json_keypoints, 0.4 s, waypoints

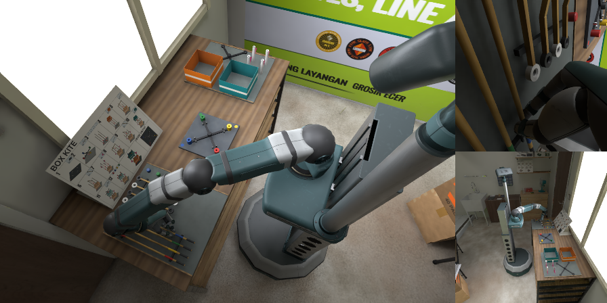R 426 357 27, -66 17 -73, 3 -97 -25, 0, tips 15 35 125, 17 53 126, 5 41 66. Base. Camera 105 450 1076, 23 -42 -88, -91 -42 -3
{"arm": {"points": [505.3, 336.8, 114.7, 425.4, 366.4, 29.6, 426.0, 347.0, 24.6], "thumb": [14.9, 35.0, 124.8], "index": [16.8, 52.5, 125.8], "middle": [5.3, 41.0, 65.5]}, "base": [0.0, 0.0, 0.000]}

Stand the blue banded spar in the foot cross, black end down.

{"arm": {"points": [499.1, 300.7, 155.9, 428.9, 342.1, 67.3, 429.9, 323.4, 59.9], "thumb": [15.9, 42.8, 122.4], "index": [17.6, 47.7, 124.3], "middle": [5.3, 40.0, 63.5]}, "base": [-0.1, 0.0, -0.001]}
